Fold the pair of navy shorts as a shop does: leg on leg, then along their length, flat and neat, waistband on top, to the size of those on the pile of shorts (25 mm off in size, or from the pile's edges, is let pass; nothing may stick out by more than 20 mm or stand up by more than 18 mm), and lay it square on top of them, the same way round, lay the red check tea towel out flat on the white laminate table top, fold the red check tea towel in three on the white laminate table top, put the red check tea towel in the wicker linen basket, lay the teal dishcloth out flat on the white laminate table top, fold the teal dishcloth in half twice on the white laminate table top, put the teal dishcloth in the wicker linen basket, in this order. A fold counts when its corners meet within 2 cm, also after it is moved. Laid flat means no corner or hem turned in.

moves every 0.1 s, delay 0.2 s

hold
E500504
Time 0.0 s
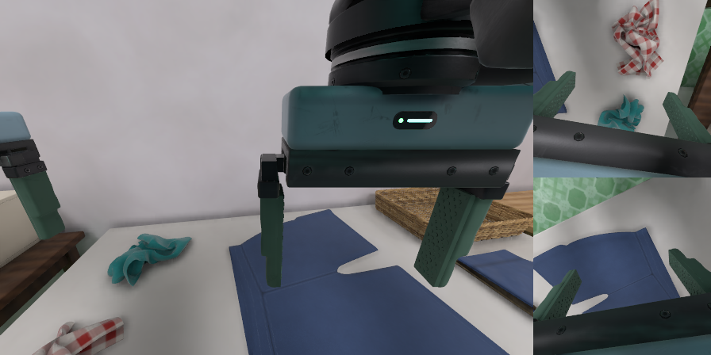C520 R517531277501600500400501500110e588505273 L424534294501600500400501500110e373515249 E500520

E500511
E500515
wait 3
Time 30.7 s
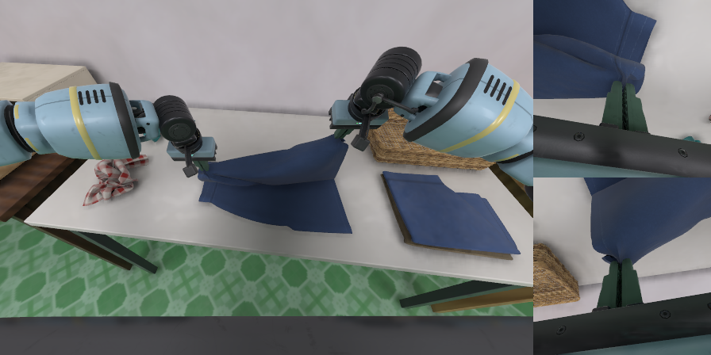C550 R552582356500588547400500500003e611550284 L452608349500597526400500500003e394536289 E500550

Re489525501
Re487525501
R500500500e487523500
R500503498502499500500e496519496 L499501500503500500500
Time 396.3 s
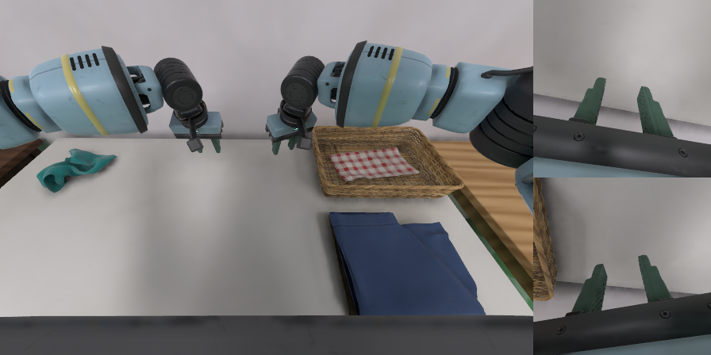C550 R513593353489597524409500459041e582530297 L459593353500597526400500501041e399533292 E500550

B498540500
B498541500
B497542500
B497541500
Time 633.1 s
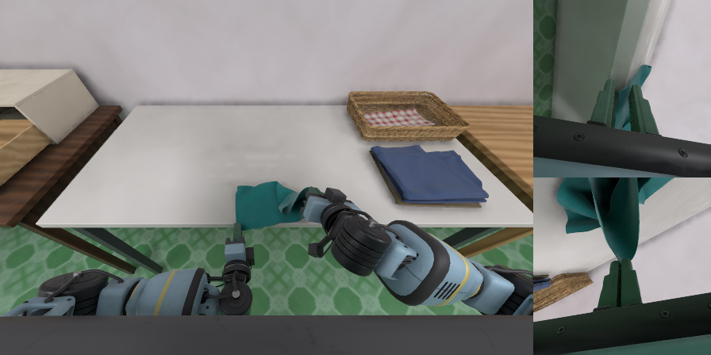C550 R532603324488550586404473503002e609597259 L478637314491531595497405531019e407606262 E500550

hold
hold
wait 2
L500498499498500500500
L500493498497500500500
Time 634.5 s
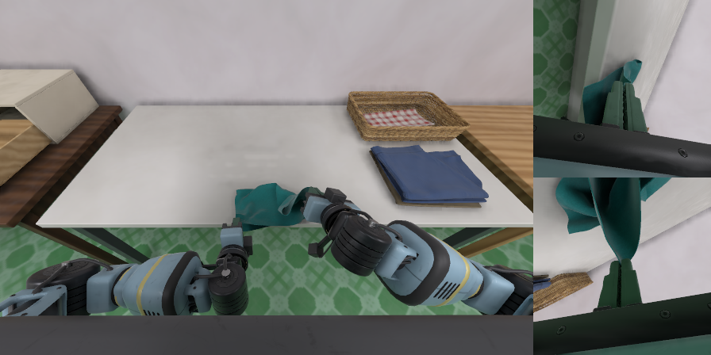C550 R532603324488550586404473503002e609597259 L478626314493549587496413548002e405602266 E500550

L500494501496501500500
hold
hold
hold
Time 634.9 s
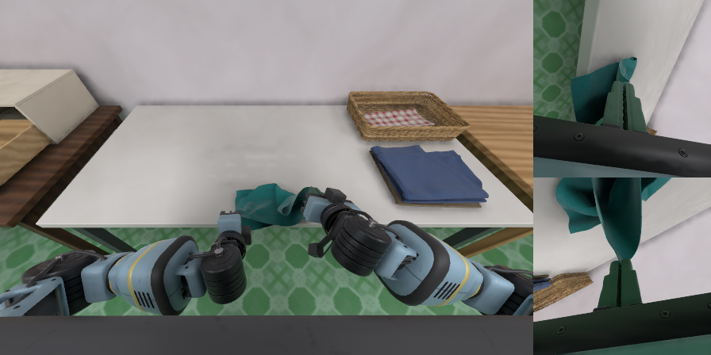C550 R532603324488550586404473503002e609597259 L478621315494557582496418557002e405600269 E500550

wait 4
R502498501499502503500 L500496502499500500500
R505496502497505506500 L500491504498501500500
R508494502495508508500 L500484506498502500500
R510491503495510510500 L500481507497502500500e499489511
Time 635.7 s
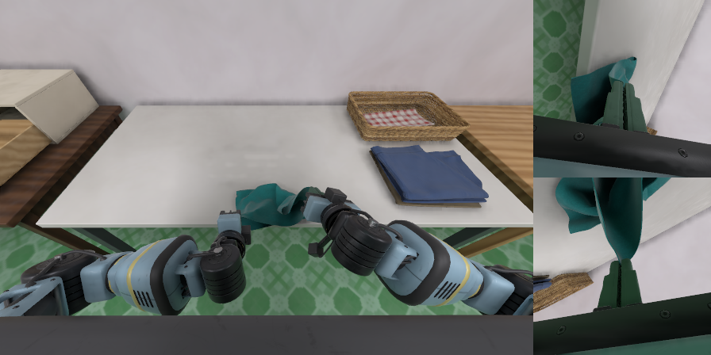C550 R532602324489550586404472504002e609597259 L478620316495558581496418558002e405599269 E500550

R511491503495510512500 L500479508496502500500e500488513
R512491503494510512500 L500478508497502500500e500488512
R513490504494511512500 L499478508497502500500
R513488505494511512500 L499478509497501500500
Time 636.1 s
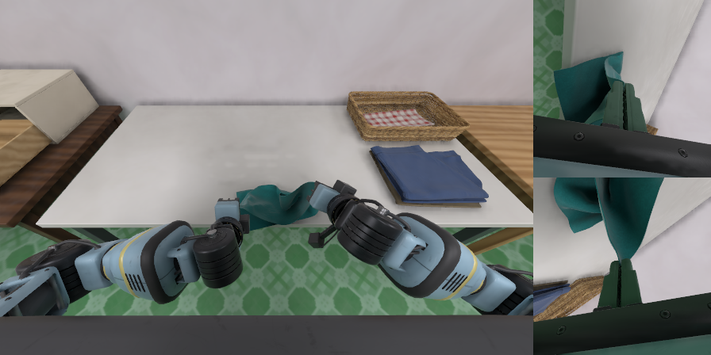C550 R536599325492555583411459519002e609597259 L478612318497561579498421561002e405595273 E500550

R512489505494511512500 L499478509496501500500
R511488505494511512500 L500478509496502500500
R510487505494511511500e494497509 L500478510496502500500
R509486505494511510500 L499478510495501500500
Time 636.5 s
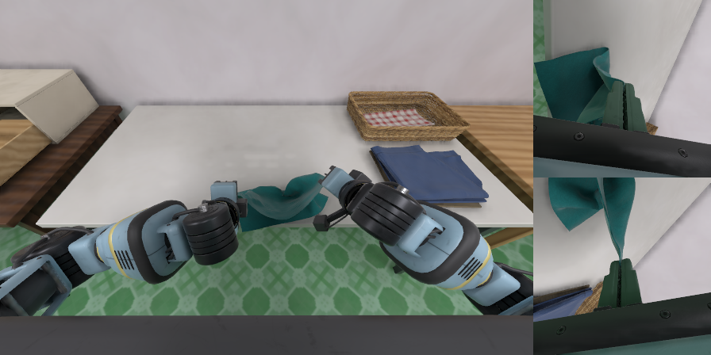C550 R541595327494561579424446536002e607598260 L477603322499565576499424565002e405591278 E500550

R509486505493512510500 L499478510494500500500
R508486506493512510500 L499478510494500500500
R508484508493512509500 L499478511494500500500
R508482508492513509500 L499477512494500500500e502477514
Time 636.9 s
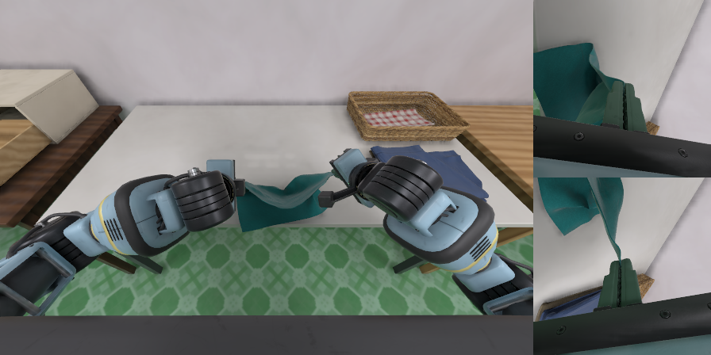C550 R546589329497568573441440553002e604597264 L477593327500570571501429570002e407585283 E500550

R507481508492513509500e491485521 L498477512494500500500e499470516
R507480508493512509500e501477521 L498477511494500500500e498468515
R508479508493512509500e512467520 L499477510494500500500e499469513
R507478508493512509500e516460519 L499475510494500500500e499467512
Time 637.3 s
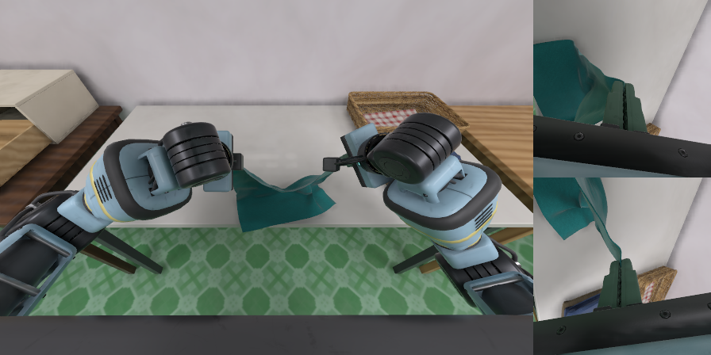C550 R549581333500575566461439569002e598593272 L477583332500576565501435576002e409576289 E500550

R506476508494510507500e515459517 L499474511494500500500e498464510
R505474508494508506500e511460515 L498472511494500500500e497460509
R504472508494506504500e508460513 L498469509494500499500e497457507
R503471508494505503500e506460512 L498469508494500499500e497457504
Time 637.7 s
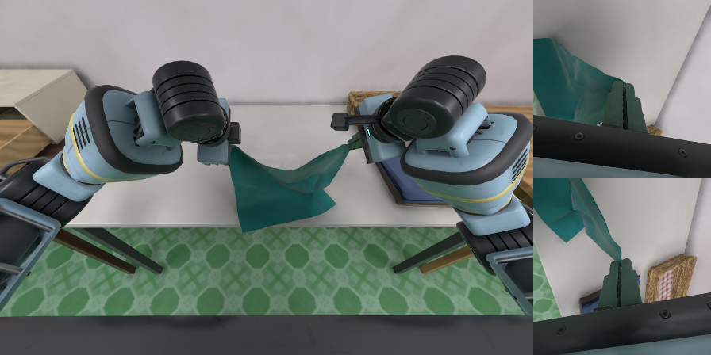C550 R552572336501582558481443580002e604577280 L476573336500582557501443582002e409561294 E500550

R503469508495505503500e504460511 L498469508495500500500e499457502
R502468508495505503500e502461509 L499468508495500500500e501457501
R502468508495504503500e499462508 L499468508495500500500e502458499
R502469507495504503500e498463506 L499469508495500500500e503459497
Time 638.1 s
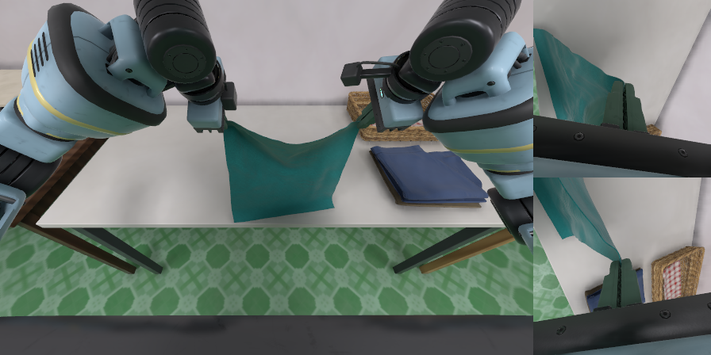C550 R553561339501586551490449586002e606560286 L476561340501586551500449586002e407543296 E500550

R501475506496504502500e499469503 L499475507496500500500e503467496
R501482505497503502500e500475501 L499481505497500500500e503475496
R500491502e501487500 L499491502e500487498
hold
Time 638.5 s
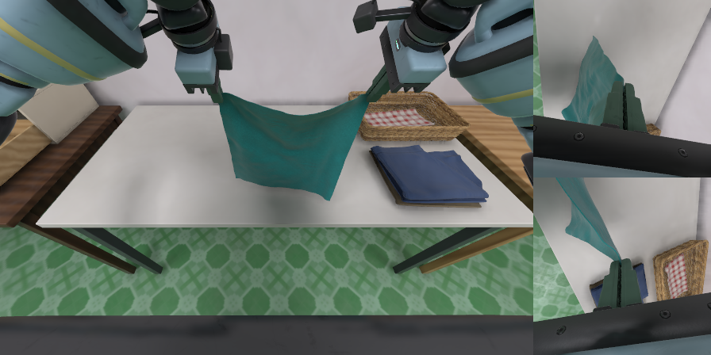C550 R554548343501590544498456590002e606544288 L475548343500590544501456590002e409526295 E500550

hold
hold
hold
hold
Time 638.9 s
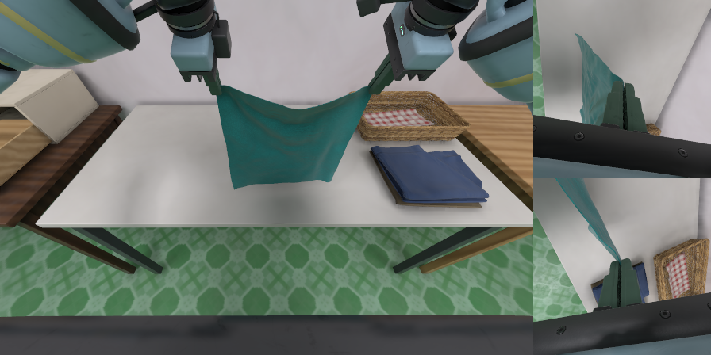C550 R554544343500591542501458591002e606541288 L475544344500591542501458591002e409522294 E500550

hold
hold
hold
hold
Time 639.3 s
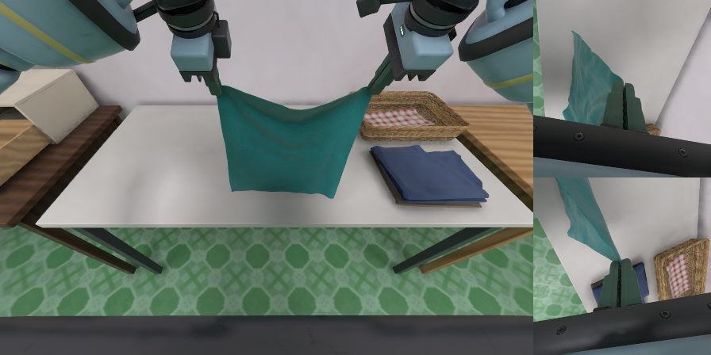C550 R554544343500591542501458591002e606541288 L475544344500591543501457591002e409523294 E500550

hold
hold
hold
hold
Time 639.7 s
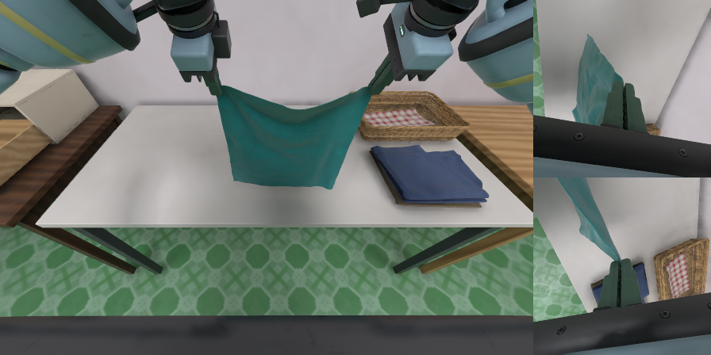C550 R554544343500591542501458591002e606541288 L475544344500591543501457591002e409523294 E500550

hold
hold
hold
hold
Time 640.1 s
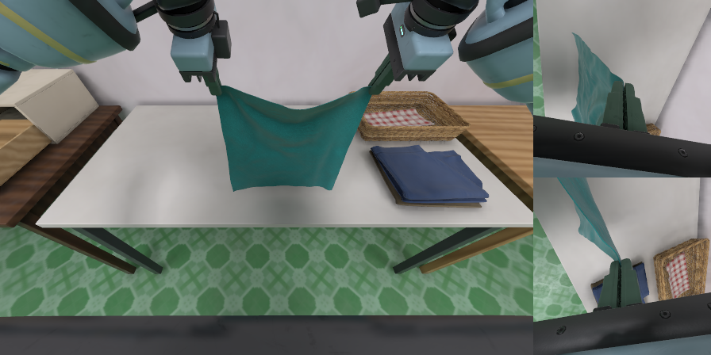C550 R554544343500591542501458591002e606541288 L475544344500591543501457591002e409523294 E500550

hold
hold
hold
hold
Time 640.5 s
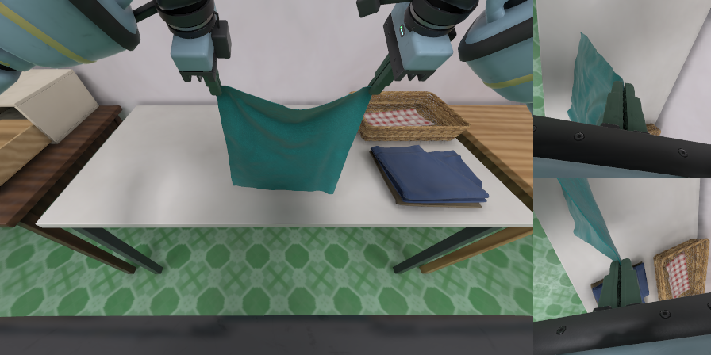C550 R554544343500591542501458591002e606541288 L475544344500591543501457591002e409523294 E500550

hold
hold
hold
hold
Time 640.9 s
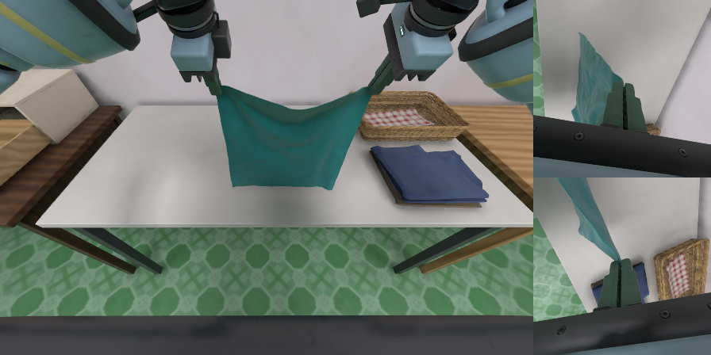C550 R554544343500591542500458591002e606541288 L475544344500591543501457591002e409523294 E500550

hold
hold
hold
hold
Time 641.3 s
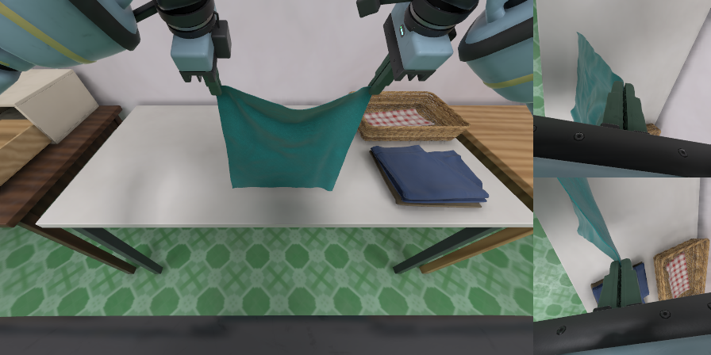C550 R554544343500591542500458591002e606541288 L475544344500591543501457591002e409523294 E500550

hold
hold
hold
hold
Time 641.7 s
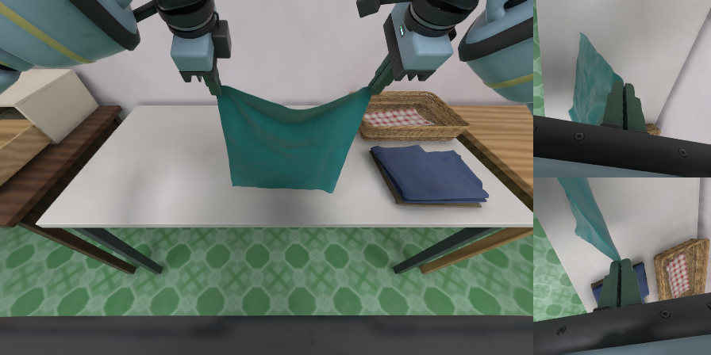C550 R554544343500591542500458591002e606541288 L475544344500591543501457591002e409523294 E500550

hold
hold
hold
hold
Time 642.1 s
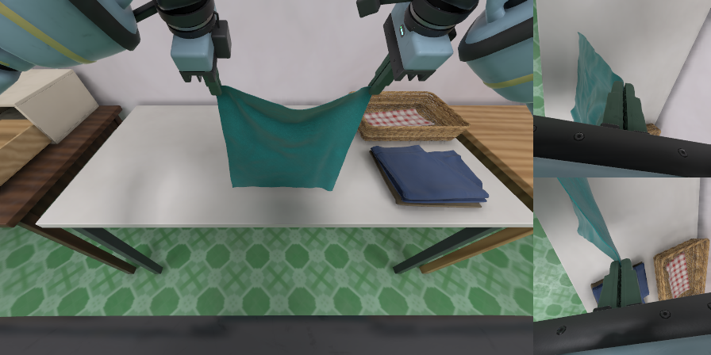C550 R554544343500591542500458591002e606541288 L475544344500591543501457591002e409523294 E500550

hold
B501498502
B501495505
R501500501 B501491510
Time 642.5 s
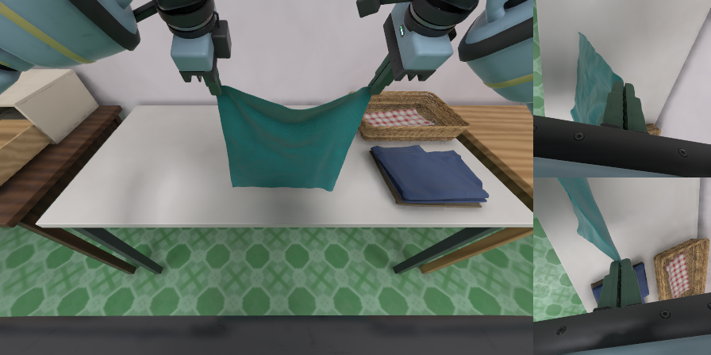C550 R554544343500591542500458591002e606541288 L475544344500591543501457591002e409523294 E500550

B501486514
B502482517
B503479520
B503477524
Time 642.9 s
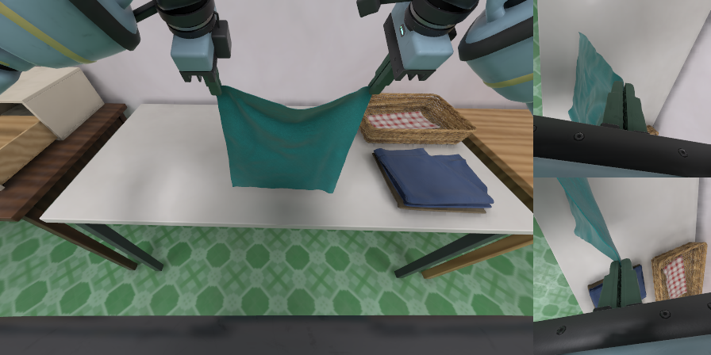C550 R555544343500591542500458591002e606541287 L475544344500591543501457591002e409523295 E500550

L500500501 B503474528
B504471530
B504468532
B505466534
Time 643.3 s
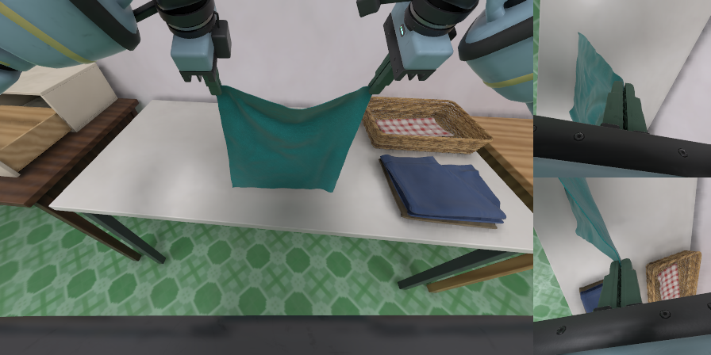C550 R554544343500591542500458591002e606541287 L475544344500591542501458591002e409523295 E500550

B505464536
B505463538
B505462539
B506462539
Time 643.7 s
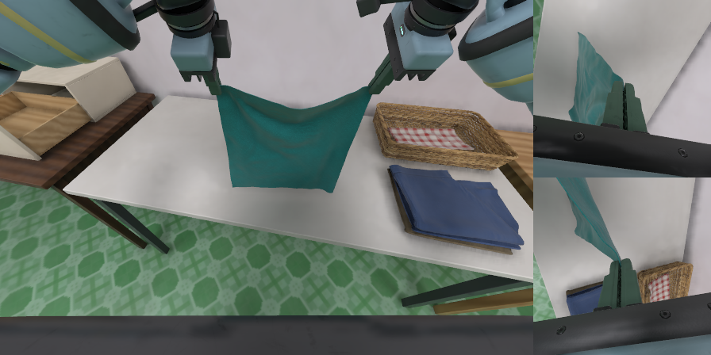C550 R554544343500591542501458591002e606541288 L475544344500591543501457591002e409523294 E500550

B506462539
B505462539
B505462538
B505463537
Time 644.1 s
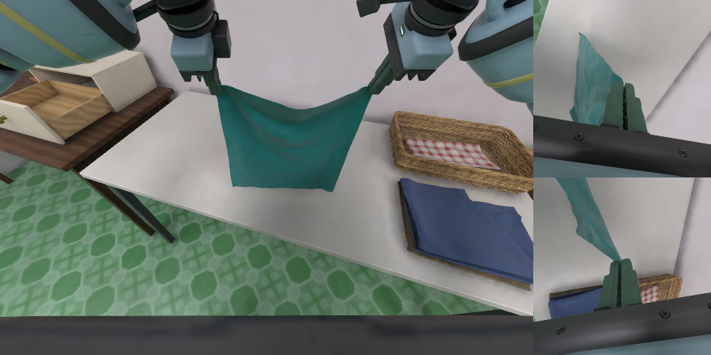C550 R554544343500591542501458591002e605541286 L475544344500591542501458591002e408522295 E500550

B505465536
B505467534
B504469532
B504472529
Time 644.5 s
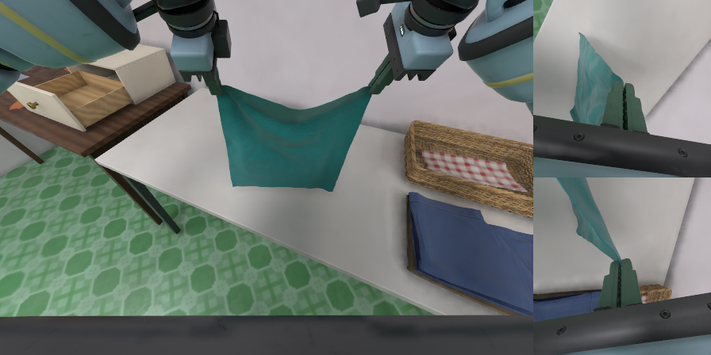C550 R554544343500591542501458591002e605541287 L475544344500591542501458591002e408523295 E500550

B503474526
B503477523
B502481520
B502484516
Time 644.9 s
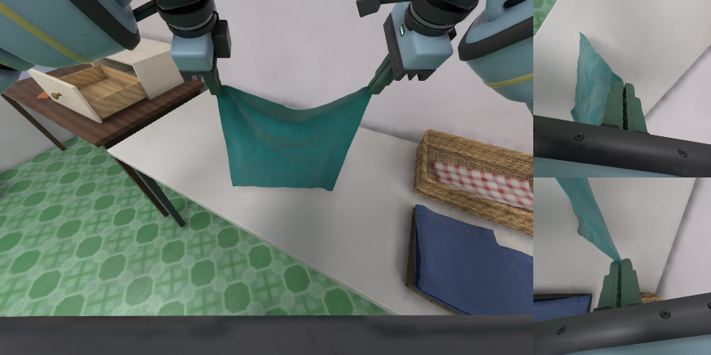C550 R554544343500591542501458591002e605541287 L475544344500591542501458591002e408523295 E500550

B501488512
B501492508
B501496504
hold
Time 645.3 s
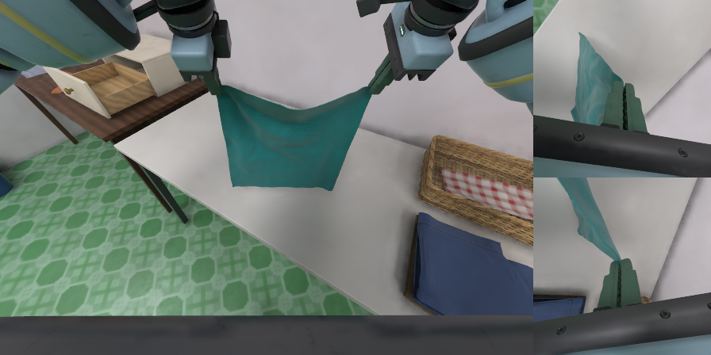C550 R554544343500591542501458591002e606541288 L475544344500591542501458591002e409522294 E500550

hold
hold
hold
hold
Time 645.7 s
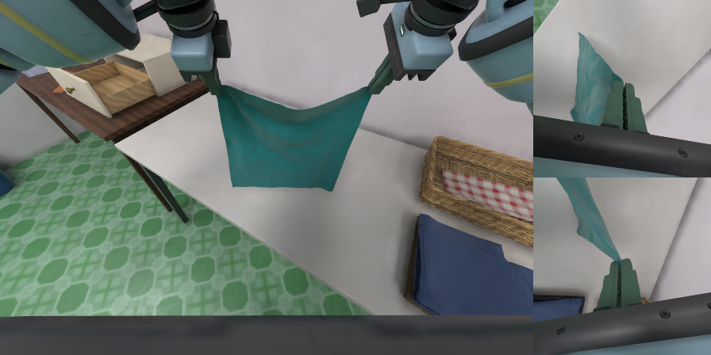C550 R554544343500591542501458591002e606541288 L475544344500591542501458591002e409522294 E500550

hold
hold
hold
hold
hold
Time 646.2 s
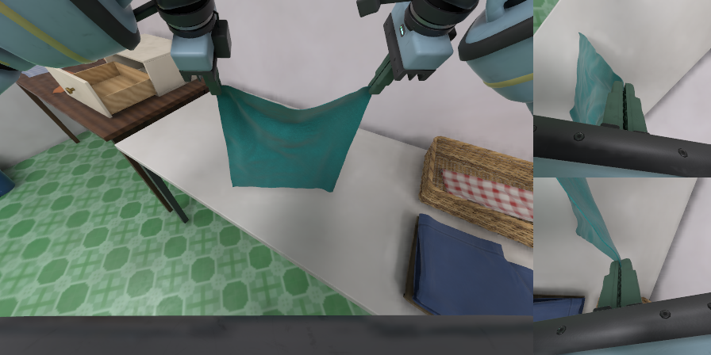C550 R554544343500591542501458591002e606541288 L475544344500591542501458591002e409523294 E500550

hold
R499500502499497500500 L501500494499497500500
R499500504499494500500e501494499 L501500488499494500500e501492497
R499500507498491500500e505489497 L503500481498491500500e499485496
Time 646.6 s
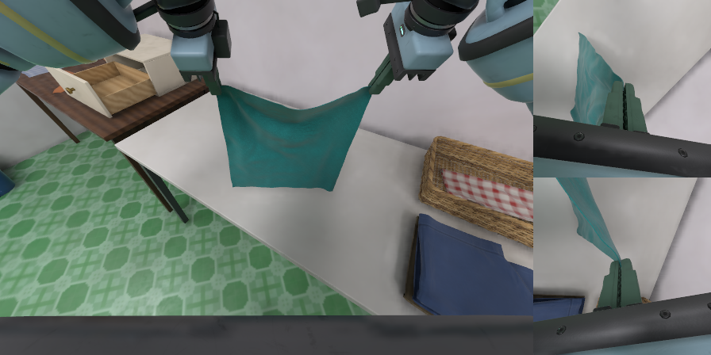C550 R554544344500591542500458591002e606541288 L475544344500591542500458591002e409523294 E500550

R499500508498488499500e505487497 L503500476497488499500e499482495
R497501509497487499500e503488497 L504501473497487499500e502480494
R497501509497487500500e501488498 L504501473497486499500e503481494
R498500509497487500500e501489498 L505501473497487499500e505480494
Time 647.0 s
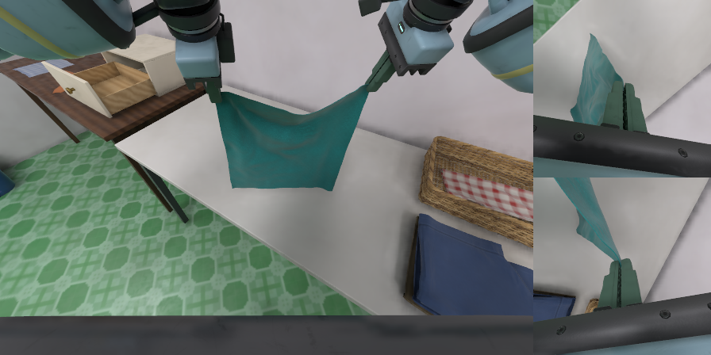C550 R554544347495592539486461591002e607537287 L476544335495592539486461591002e409517293 E500550

R498501508497487499500e498493500 L506501473497487500500e507478493
R498501507497487499500 L508501473496487499500e509480494
R497502506497487499500 L510501473496487498500e510485496
R497501506497487498500 L512502475497487498500e511485496
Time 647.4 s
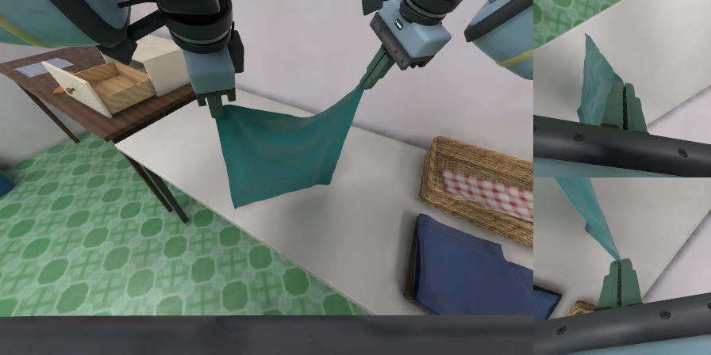C550 R553545350489594533468466588002e607533287 L479545323488594533468465588002e411508290 E500550

R497502506497487498500 L513502476497487498500e513483495
R497501505497487498500e493493503 L514501476497487498500e513486496
R496502505497488498500e493490502 L514502475496488498500e513491498
R496502505497488498500e492491503 L515502475496488497500
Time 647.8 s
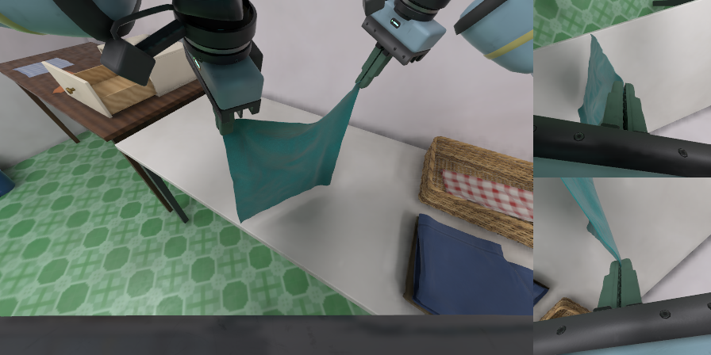C550 R552546353485595526453470583002e604532289 L483546314485595527453469583002e416501288 E500550

R496502505497488498500 L515502476497488497500
R495503505497487498500 L514502479497487498500
R494504505498487497500 L513503482497487498500
R491506506498488497500 L515506482498488497500
